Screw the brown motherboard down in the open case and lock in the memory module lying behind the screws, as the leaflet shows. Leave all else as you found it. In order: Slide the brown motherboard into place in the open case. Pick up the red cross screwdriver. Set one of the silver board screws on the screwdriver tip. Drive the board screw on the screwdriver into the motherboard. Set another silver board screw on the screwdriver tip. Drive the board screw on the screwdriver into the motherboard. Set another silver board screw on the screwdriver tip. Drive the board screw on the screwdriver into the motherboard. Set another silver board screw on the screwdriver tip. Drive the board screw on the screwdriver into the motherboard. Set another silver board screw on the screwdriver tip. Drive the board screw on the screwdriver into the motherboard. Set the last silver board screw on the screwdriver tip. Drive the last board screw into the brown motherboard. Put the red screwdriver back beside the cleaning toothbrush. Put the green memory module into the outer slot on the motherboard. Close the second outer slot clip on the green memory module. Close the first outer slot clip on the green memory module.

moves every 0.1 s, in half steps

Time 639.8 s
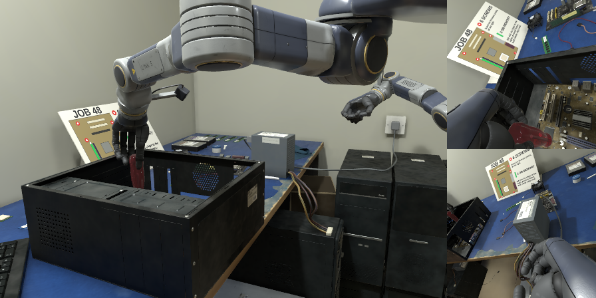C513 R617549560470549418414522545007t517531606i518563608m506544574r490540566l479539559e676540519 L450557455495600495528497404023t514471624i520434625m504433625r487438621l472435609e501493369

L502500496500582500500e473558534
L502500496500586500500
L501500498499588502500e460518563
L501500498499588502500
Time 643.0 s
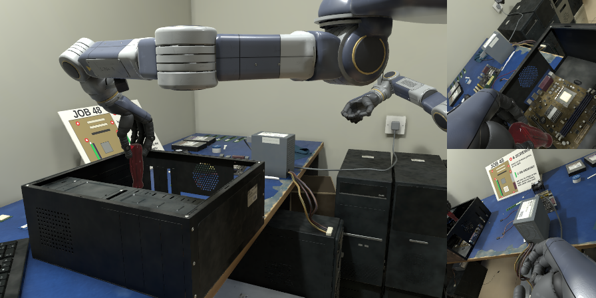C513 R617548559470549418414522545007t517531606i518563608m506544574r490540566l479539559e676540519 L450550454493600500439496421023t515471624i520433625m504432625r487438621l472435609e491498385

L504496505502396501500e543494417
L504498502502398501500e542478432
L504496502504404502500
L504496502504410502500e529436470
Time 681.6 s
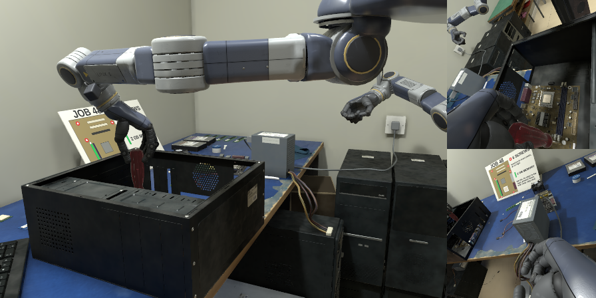C513 R617549560470549418414522545007t517531606i518563608m506544574r490540566l479539559e676540519 L449553455493600505409496459023t514471624i521434625m503432625r487438621l472435609e486500402

L506476497503396499500e529514398
L505484498501396498500e536522404
L504492502503398499500e543514409
L503496504502398501500e545500418
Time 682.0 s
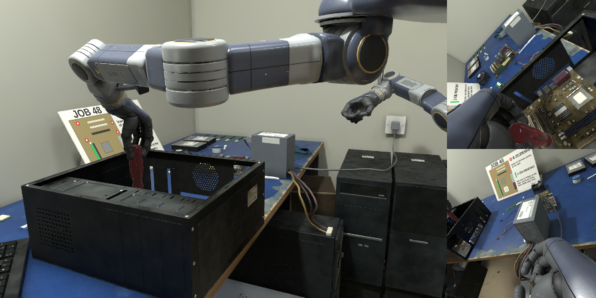C513 R617549560470549418414522545007t517531606i518563608m506544574r490540566l479539559e676540519 L450551455492600499464496407023t514471624i521434625m503432625r487438621l472435609e494503380

L504496502502398501500
L504496502502406501500e534468448
L504496502502414501500
L504496502502420501500
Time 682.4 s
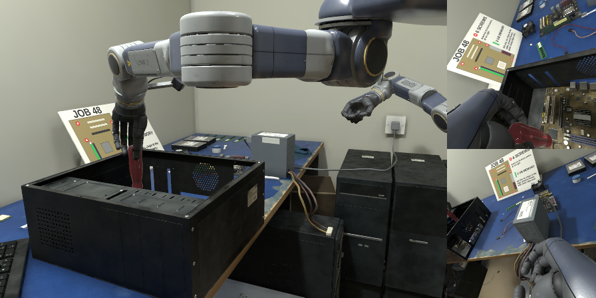C513 R617549560470549418414522545007t517531606i518563608m506544574r490540566l479539559e676541519 L450551456494600494533496406023t514471624i521434625m503432625r487438621l472435609e501496369

L502498501502424501500
L502498501502426501500
L502498501503426499500
L503498499503424499500e482470531
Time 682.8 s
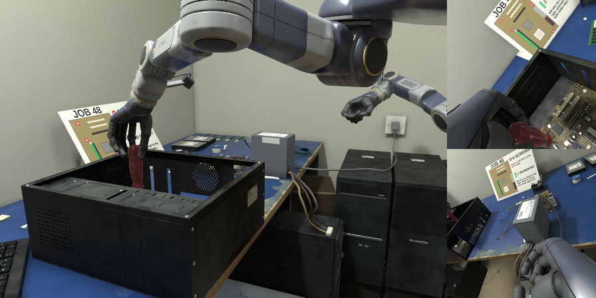C513 R617549560470549418414522545007t517531606i518563608m506544574r490540566l479539559e676540519 L450551456498600492578497438023t514471624i521434625m503432625r487438621l472435609e502484371

L502498501500420500500
L500498500500410500500e462482564
L498498499500402500500
L498498499500398500500e458494589
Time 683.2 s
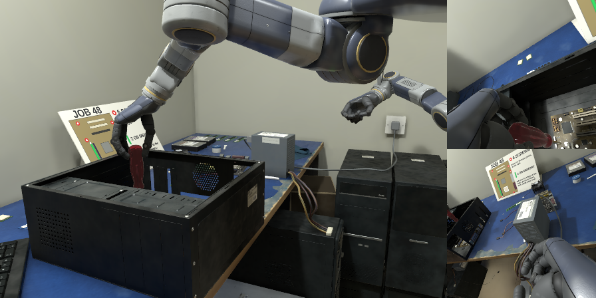C513 R617549560470549418414522545007t517531606i518563608m506544574r490540566l479539559e676540519 L450551456503600493600497503023t514471624i521434625m503432625r487438621l472435609e494480382

L500498500500396500500
L501498498500398500500t506462482e467510593
L502500496499398497500
L502500496499398497500e480518586
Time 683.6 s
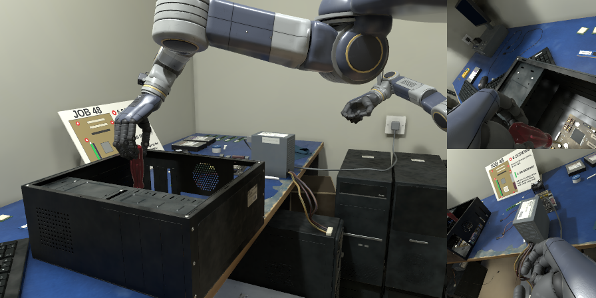C513 R617549560470549418414522545007t517531606i518563608m506544574r490540566l479539559e676540519 L449551456507600498569497572023t515471624i521434625m503433625r487438621l472435609e487482401

L505504496499398497500e490498585
L505508496499398497500e494496580
L504512497500404500500e496506568
L503516499500442500500e498510542
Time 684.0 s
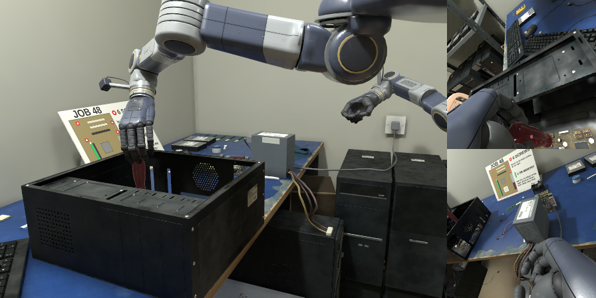C513 R617549560470549418414522545007t517531606i518563608m506544574r490540566l479539559e676540519 L449554456507600503504497600023t515471624i521434625m503433625r487438621l472435609e486483417

L501516498500482500500e499508520
L502512496
L504508497
hold
